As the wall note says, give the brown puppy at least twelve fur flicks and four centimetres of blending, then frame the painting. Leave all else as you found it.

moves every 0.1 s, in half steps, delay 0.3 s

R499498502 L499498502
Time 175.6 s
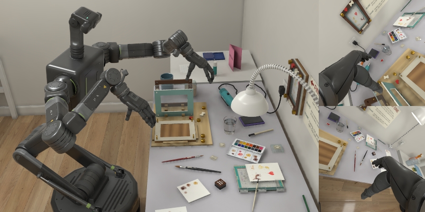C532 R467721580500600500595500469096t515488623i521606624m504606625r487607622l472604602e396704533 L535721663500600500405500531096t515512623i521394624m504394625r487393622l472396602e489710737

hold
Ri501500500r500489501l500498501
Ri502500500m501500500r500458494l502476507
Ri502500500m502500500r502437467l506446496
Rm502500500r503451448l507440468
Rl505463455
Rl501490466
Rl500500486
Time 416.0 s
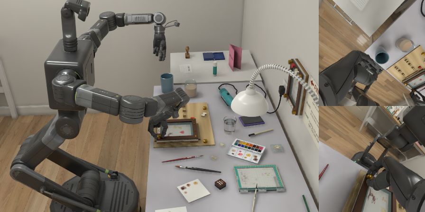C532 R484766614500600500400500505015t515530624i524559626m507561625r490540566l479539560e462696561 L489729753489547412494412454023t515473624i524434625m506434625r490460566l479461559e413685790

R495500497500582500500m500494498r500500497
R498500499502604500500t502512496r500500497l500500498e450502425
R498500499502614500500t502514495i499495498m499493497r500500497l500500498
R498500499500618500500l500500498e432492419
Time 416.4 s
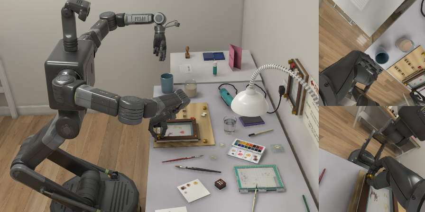C532 R484766614500600500403500524013t514532625i524560625m507561625r490540563l479539556e460695558 L489729754489547412494412454023t515473624i524434625m506434625r490460566l479461559e413685790

R496500499500616500500t502513496i499494498r500501497l500501498
R498500499500608500500l500501498e439480442
R498500499502594500500e454468459
R498500499501582498500r499501499l500501499
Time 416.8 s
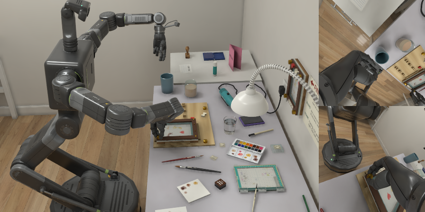C532 R484766614500600499448501585012t514533624i524560625m506561625r491540559l479539554e449695543 L489729753489547412494412454023t515473624i524434625m506434625r490460566l479461559e413685790

R498500499500572498500
R498500500500566500500
R498500500502558500500r500501499e485492489
R498498500502538500500
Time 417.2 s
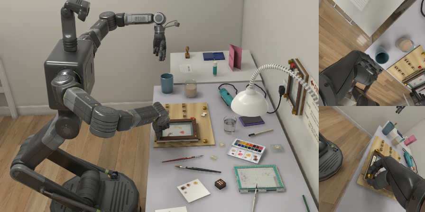C532 R484766614500600499514501599012t515533624i524560625m506561625r490541557l479541552e439690534 L489729753489547412494412454023t515473624i524434625m506434625r490460566l479461559e413685790

hold
Rt502511497i499495498r500501499l500501500
Rt502509498i499496499m500495498
hold
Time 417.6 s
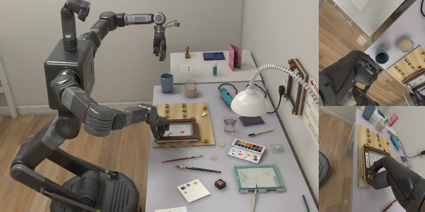C532 R483766614500600500551500586012t514533624i524559625m506561625r490542556l478541551e435687532 L489729753489547412494412454023t515473624i524434625m506434625r490460566l479461559e413685790

Ri499497499
hold
hold
Rt502513497i499495499m500494498r500500501
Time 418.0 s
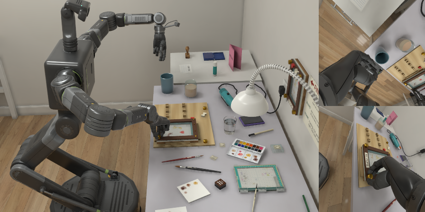C532 R483766614500600500552500586012t514532624i524559625m506560625r490543556l478542551e435687532 L489729753489547412494412454023t515473624i524434625m506434625r490460566l479461559e413685790

R498500499500504500500t503520493i498491497m500490496l501499501
R498500499500526500500t504524491i498489496m500488495e488528491
R498500500500550500500t505527489i498488495m500486494e481556488
R500500498500554500500t505532486i497486494m499484492r500500499l500500499e484558491
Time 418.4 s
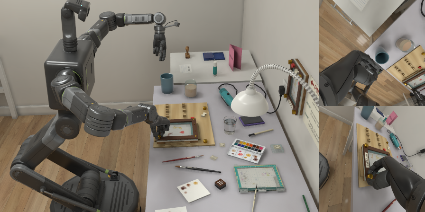C532 R483766614500600500552500586013t514532625i524559625m506560625r490543556l478542551e435687532 L489729753489547412494412454023t515473624i524434625m506434625r490460566l479461559e413685790

R500498498502532500500t506533485i497485494m499483491
hold
Rt505531486i498486494m500484492
Rt504523491i498490496m499487494l500501500
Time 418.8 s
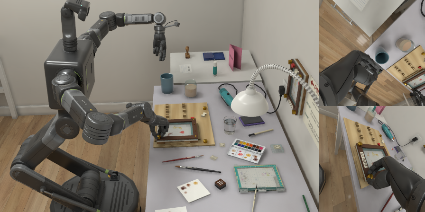C532 R483766614499600500572501569011t514534624i524558625m506561625r490543557l478541552e433695530 L489729753489547412494412454023t515473624i524434625m506434625r490460566l479461559e413685790

R500500500500512500500
R498500500498540500500
R500500500500554500500t504525490i497489496
R500500500500536500500t505528488i497487495m500485493
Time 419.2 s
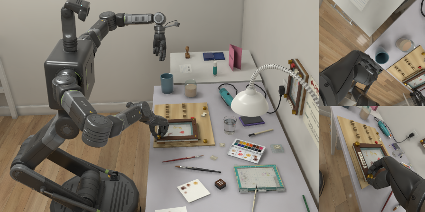C532 R483766614500600500575500566010t515534624i524558625m507560625r490543556l478541551e432696530 L489729753489547412494412454023t515473624i524434625m506434625r490460566l479461559e413685790

R500498498t506531486i497486494m500484492
R500498498500502500500t506532485i497485494m500483491
Rt505527489i497488495m499485493
Rt505525491i497489496m498486494
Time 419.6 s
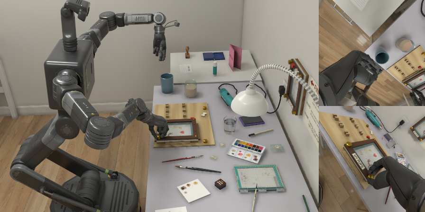C532 R483766615500600500590500543010t514534624i524558625m506561625r490543556l478542551e434700531 L489729753489547412494412454023t515473624i524434625m506434625r490460566l479461559e413685790

R500500498500510500500t505525490
R500500498500532500500t506528488i497488495m500485493
R501498498500544498500t506531486i497486494m500484492
R501498498500530498500i497485494
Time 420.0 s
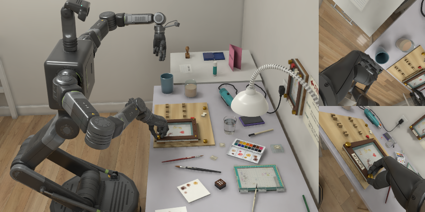C532 R483766615499600500591500542010t514534624i524558625m505560625r490543556l478542551e434700531 L489729753489547412494412454023t515473624i524434625m506434625r490460566l479461559e413685790

Rt505524490i498489495m500487493
Rt506527489i498487495m501486493
Rt506531486i497486494m501484492
R500498498500508500500t506532485i497485494
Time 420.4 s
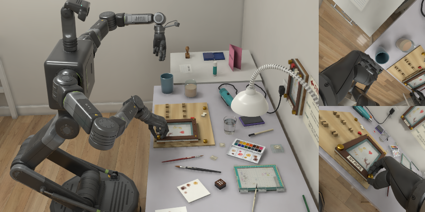C532 R483766615500600500598500521010t514534624i523558625m504560625r490543556l478542551e437703534 L489729754489547412494412454023t515473624i524434625m506434625r490460566l479461559e413685790

R500498498500530500500
R500498498500540500500m500483491e528510524
R500498500500528500500
hold
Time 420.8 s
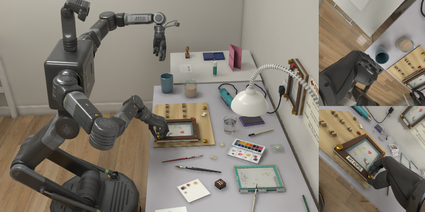C532 R483766615500600500598500519010t514534624i524558625m505560625r490543556l478542551e438704534 L489729753489547412494412454023t515473624i524434625m506434625r490460566l479461559e413685790

hold
Rt508531486i496486494m497483491
R498498499500508500500t508523491i496490496m498487494
R500500498500530500500t508525490i497489495m498486493
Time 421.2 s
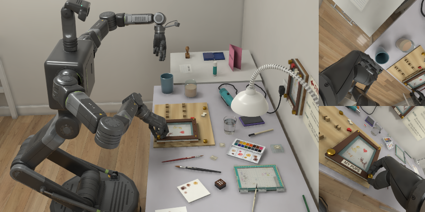C532 R484766614500600500600500499010t513534624i525558625m508561625r490543556l478542551e441705538 L489729753489547412494412454023t515473624i524434625m506434625r490460566l479461559e413685790

R500500498500540500500t509528488i497487494m500485492
R500498498500528500500t509531486i497485494m499483491
Rt509532485
hold
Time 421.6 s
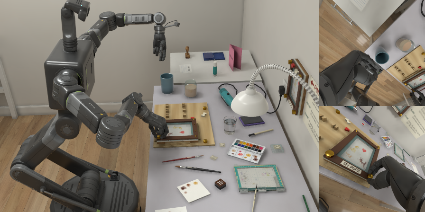C532 R484766615500600500600500495011t513534624i524559625m506561625r490543556l478542551e443706540 L489729753489547412494412454023t515473624i524434625m506434625r490460566l479461559e413685790

Ri497484493
R500498498500508500500
R500498498500530500500
R500498498500540500500e526512533
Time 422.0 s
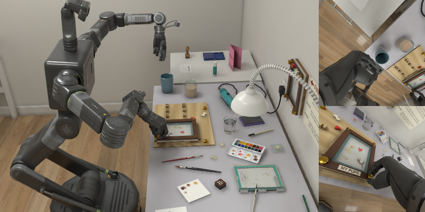C532 R484766615500600500598500479010t514534624i524559625m505560625r490543556l478542551e445708542 L489729753489547412494412454023t515473624i524434625m506434625r490460566l479461559e413685790

R500498498500528500500
hold
hold
hold
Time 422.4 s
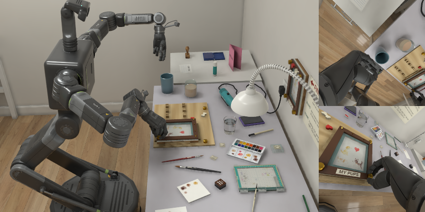C532 R484766615500600500593500463010t515534624i525558625m505560625r490543556l478542551e448710546 L489729753489547412494412454023t515473624i524434625m506434625r490460566l479461559e413685790

hold
hold
R500498498500526500500
R500498498500548500500
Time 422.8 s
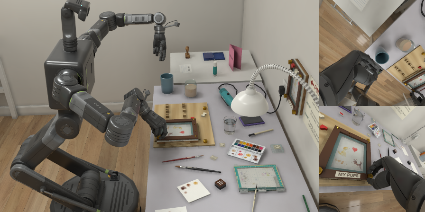C532 R484766615500600500591500459010t515534624i525558625m505560625r490543556l478542551e449710547 L489729753489547412494412454023t515473624i524434625m506434625r490460566l479461559e413685790

R500498498500538500500
hold
hold
R498498499500524500500e519488520
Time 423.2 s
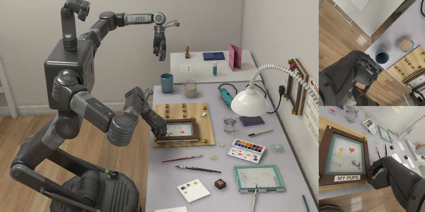C532 R484766615500600500584500445010t515534624i525558625m505560625r490543556l478542551e451712550 L489729753489547412494412454023t515473624i524434625m506434625r490460566l479461559e413685790

R500498498500544500500e531480536
R500498498500536500500i495483493
hold
hold
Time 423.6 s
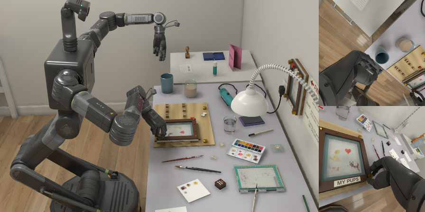C532 R484766615500600500579500439010t514534624i525558625m505560625r490543556l478542551e453713553 L489729753489547412494412454023t515473624i524434625m506434625r490460566l479461559e413685790

hold
hold
hold
hold
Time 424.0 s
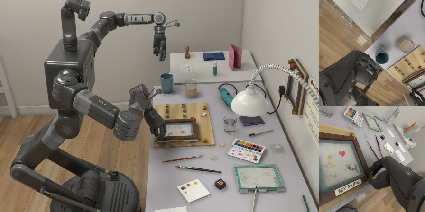C532 R484766615500600500566500425010t512534624i524559625m505560624r490543556l478542551e456711556 L489729754489547412494412454023t515473624i524434625m506434625r490460566l479461559e413685790

Rt511532485
hold
hold
R500498498500524500500e515490519
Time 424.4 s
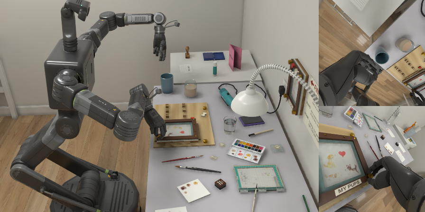C532 R484766615500600500566500425010t512534624i524559625m505560624r490543556l478542551e456711556 L489729753489547412494412454023t515473624i524434625m506434625r490460566l479461559e413685790

R500498498500544500500e526478533
R500498498500536500500
hold
R497498497500504500500t513532485i496482492
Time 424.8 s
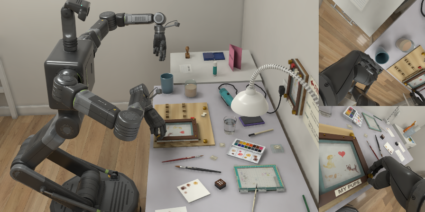C532 R484766615500600500562500421010t513534624i524559625m505559624r490543556l478542551e457710557 L489729753489547412494412454023t515473624i524434625m506434625r490460566l479461559e413685790

hold
hold
hold
hold
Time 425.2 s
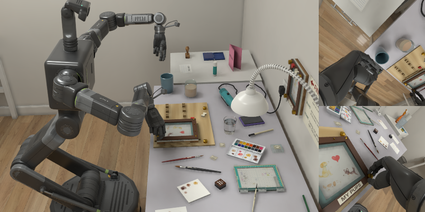C532 R484766615500600500549500413010t512534624i524559625m505560624r490543556l478542551e459709560 L489729754489547412494412454023t515473624i524434625m506434625r490460566l479461559e413685790

hold
Rt506517494i500490497m500493497e505490503
Rt500499500i500499500m500499500
Ri500501500m500501500e505486503
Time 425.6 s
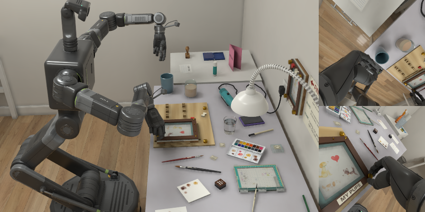C532 R484766614500600500549500413011t514534624i521561625m505558624r490543556l478542551e459709560 L489729753489547412494412454023t515473624i524434625m506434625r490460566l479461559e413685790

Rt500499500i499502500m500502500
Rt501499500i499502500
Rt501498500i499502500m500502500
Rt502491500i500509500m500509500r500500503l501498502
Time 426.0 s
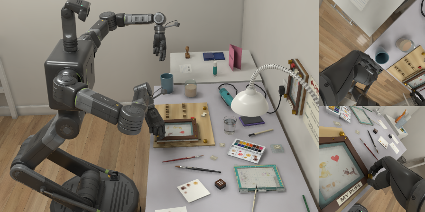C532 R484766614500600500548500412014t513531624i521562626m505560625r490543556l478542551e460707560 L489729753489547412494412454023t515473624i524434625m506434625r490460566l479461559e413685790

Rt501492500i502511499m501512500r500499504l500499502
Rt501495500i503508500m501507501r500498507l500499504
Ri502500500l500499503
Ri501497500r499501503l501498504
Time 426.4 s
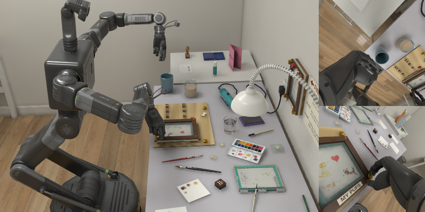C532 R484766615500600500548500412022t514528624i520566626m505564625r490543557l478542551e460706561 L489729753489547412494412454023t515473624i524434625m506434625r490460566l479461559e413685790

Rm500499500r500500502l501499503
Rr500500502l501499504
Rr500499502l500500502
hold
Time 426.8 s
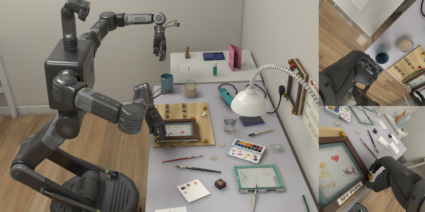C532 R484766615500600500548500412034t515523624i523572625m506571626r490541563l478540555e460706561 L489729753489547412494412454023t515473624i524434625m506434625r490460566l479461559e413685790

R500492498500478500500l500500501e502468491
R501486498500436500500e495420470
R499484496500406500500e477416446
R497490495502396500500e454450426
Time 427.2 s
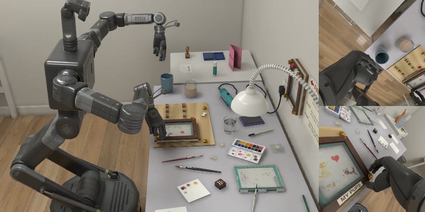C532 R484766615500600500548500412033t515523624i523571625m506570626r490541565l478539559e460706561 L489729753489547412494412454023t515473624i524434625m506434625r490460566l479461559e413685790

R495498497502396500500t500505500i500496500m500494500
R498502499500394500500
R498504499500408500500t500505500i500496500m500494500
R498506499502430500500t500505500i500496500m500494500e450486454
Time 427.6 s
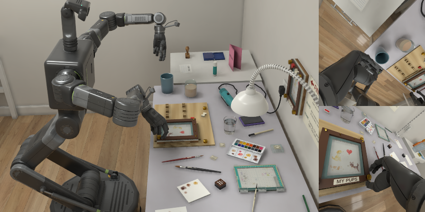C532 R484764614500600500583500444033t515523624i523571625m506570626r490541566l479539560e456693551 L489729754489547412494412454023t515473624i524434625m506434625r490460566l479461559e413685790

R500506498502458500500t500505500i500496500m500494500
R500504498502480500500t500504500i500496500m500497500
Ri500495500m500501499
Rt500499500i500495500m500501499
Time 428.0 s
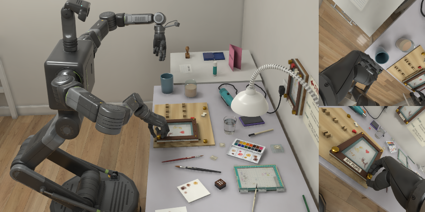C532 R484765614499600499599501511022t515528624i523566625m506564626r490541566l479539560e443690538 L489729753489547412494412454023t515473624i524434625m506434625r490460566l479461559e413685790

Rt500502499i500500499m500498499
R500500498t501507498i500499499m500495499r500500499l500500499
Rt501511497i499496498m500494498r500500497l501500497
hold
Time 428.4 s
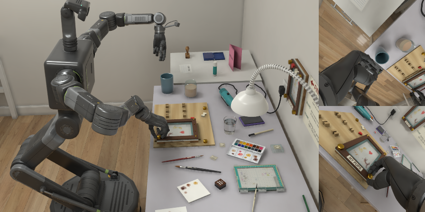C532 R484766614500600500597500525015t515531625i524561626m506562625r490541566l479539560e441689536 L489729753489547412494412454023t515473624i524434625m506434625r490460566l479461559e413685790

Rr500500497l501501497
Rr500500497l501501497
hold
Rt501515495i499494498m500492497r500500497l500500498
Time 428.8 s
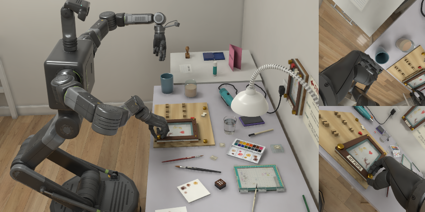C532 R484766614499600500597501524013t515532624i523561625m506560625r490540563l479539557e441689536 L489729753489547412494412454023t515473624i524434625m506434625r490460566l479461559e413685790

Rt502523492i499490497m499488495l500500498
R500500498500516498500t502524491i499489497r500501497l500500498
R500500498500544500500l500501498
R500498500500550500500t502525490i498489496m500488494
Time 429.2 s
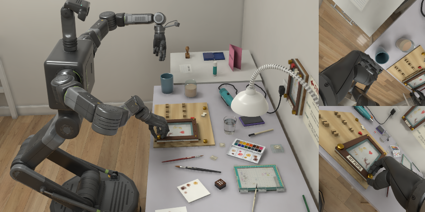C532 R484766614499600500597501524013t515533624i523561625m506560625r490540560l479540554e441689536 L489729753489547412494412454023t515473624i524434625m506434625r490460566l479461559e413685790

R500498500500528500500t504528488i497488495m500487493r500501499l500501499
Rt506531486i497488495m499485492l500501499
Rt507532485i497488495m499484492r500501499
Rr499501499
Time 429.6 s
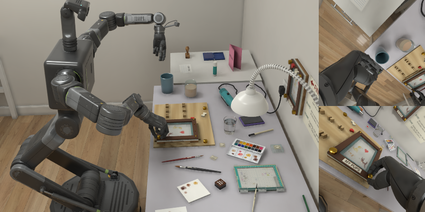C532 R484766614500600500600500501011t513533624i525559625m506559625r490541557l479541552e445692540 L489729754489547412494412454023t515473624i524434625m506434625r490460566l479461559e413685790

R500498498500512500500i497487495e511498512
R500498500500534500500
R502498500500538500500
R502498500500524500500
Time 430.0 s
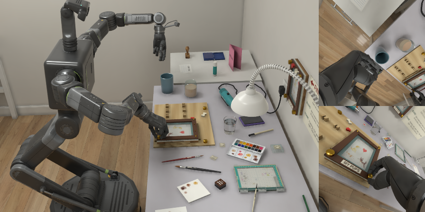C532 R484766614500600500600500498010t513534624i525559625m506559625r490542556l478542551e446692540 L489729753489547412494412454023t515473624i524434625m506434625r490460566l479461559e413685790

R500498498t510531486m499483492
hold
Rt512531486m498482491
hold
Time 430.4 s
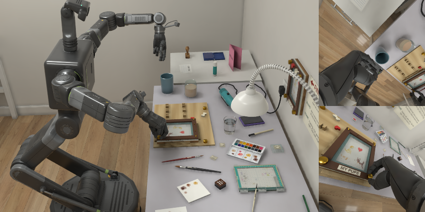C532 R484766614500600500597500478009t510535623i525558624m506560625r489543556l478542551e450694545 L489729754489547412494412454023t515473624i524434625m506434625r490460566l479461559e413685790

hold
Rt512531485i496486494m501486493
hold
hold
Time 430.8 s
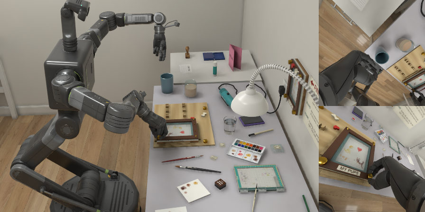C532 R484766614500600500597500477009t511535624i525559625m505558625r489543556l478542551e450694545 L489729753489547412494412454023t515473624i524434625m506434625r490460566l479461559e413685790

Rt506517494i498492497m501493496
Rt499500500i500499500m499500500
Rt499499500i500501500m499501500
Rt500499500m499501500
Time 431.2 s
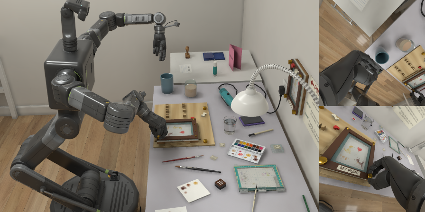C532 R484766614500600500597500477009t512535623i524560625m504557625r489543556l478542551e450694545 L489729753489547412494412454023t515473624i524434625m506434625r490460566l479461559e413685790

Rt501499500i500502500m500502500
R500498498t501498500i500503500m500503500
Rt503491500i500509500m501510500r500500503l500499503
Rt504490500m502509500r500499504
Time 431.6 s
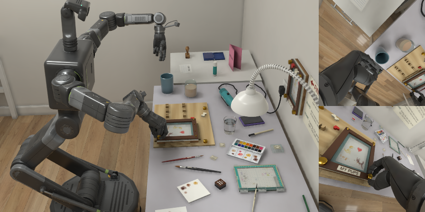C532 R484766614500600500597500477013t510532624i525561625m503559625r489543556l478542551e450694545 L489729754489547412494412454023t515473624i524434625m506434625r490460566l479461559e413685790

Rt503494500i499505500r501497505l501498506
Rm502503500r500498505
Rr500499505l500500503
Rr500501503l500500502
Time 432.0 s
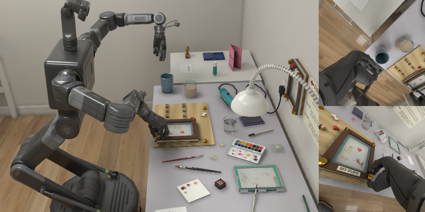C532 R484766614500600500597500477029t513524624i525569625m504568625r490542559l478541553e450694545 L489729754489547412494412454023t515473624i524434625m506434625r490460566l479461559e413685790

Rr500500502
hold
Rr500500501l501500501
R501488506500492500500t501502500
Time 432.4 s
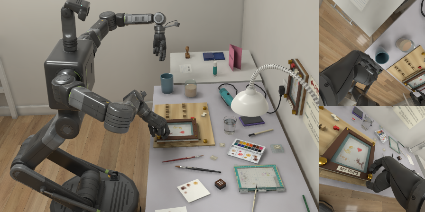C532 R484766614500600500597500477033t515523624i524570625m506570625r490540565l478540558e450694545 L489729753489547412494412454023t515473624i524434625m506434625r490460566l479461559e413685790

R506466517500478500500t501512498i499495499m500495499r500500499l500500499e500474500
R517458545500462500500t500502500i500499500m500499500r500500501l500499500e511464512
R527470580500448500500t501512498i499494499m500494499r500500498l500500499e528472534
R537484606500438500500t500495501i501502501m500502501r500500501l500500501e541482554
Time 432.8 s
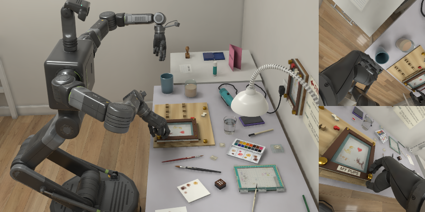C532 R484766615500600500598500479032t515523624i524570625m506570625r490540566l479539559e450694545 L489729753489547412494412454023t515473624i524434625m506434625r490460566l479461559e413685790

R541490614502436500500e543486562
R541492616502436500500e542488566
R541494614502436500500e539488573
R541494614502436500500e537488580
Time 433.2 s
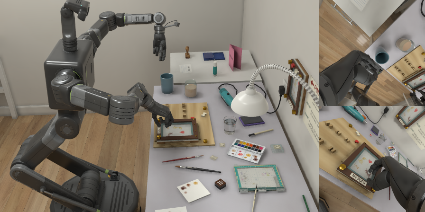C532 R490760630499600499599501513019t516532623i523566625m506566624r490540565l478539559e456688551 L489729753489547412494412454023t515473624i524434625m506434625r490460566l479461559e413685790

R539498614502434500500e534490587
R538504610502434500500e531492591
R536504601501440498500e527506590
R534504593501444498500e522526585
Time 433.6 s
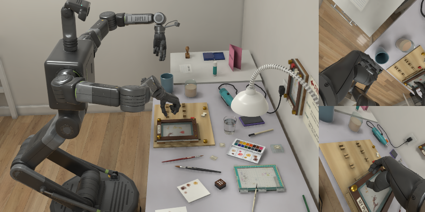C532 R499759654499600499583501556029t515525624i524569626m506570625r490540566l478539560e464685566 L489729753489547412494412454023t515473624i524434625m506434625r490460566l479461559e413685790

R529502580502452500500e516542576
R523500564504460499500e509544564
R510500537502476500500
hold
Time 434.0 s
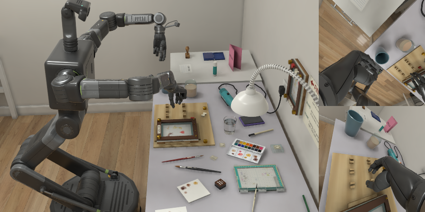C532 R507760675500600498551502586030t515525624i524569626m506570625r490540566l478539560e470686584 L489729754489547412494412454023t515473624i524434625m506434625r490460566l479461559e413685790

hold
R499498496501500498500
hold
hold
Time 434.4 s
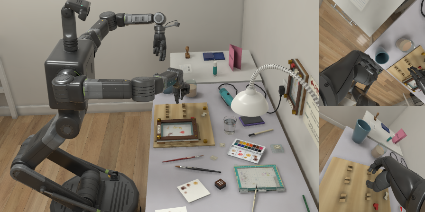C532 R510760685499600499534501594030t515525624i524569626m506570625r490540566l478539560e471692593 L489729754489547412494412454023t515473624i524434625m506434625r490460566l479461559e413685790

B501500500
B508500500
B520500500
B534500500
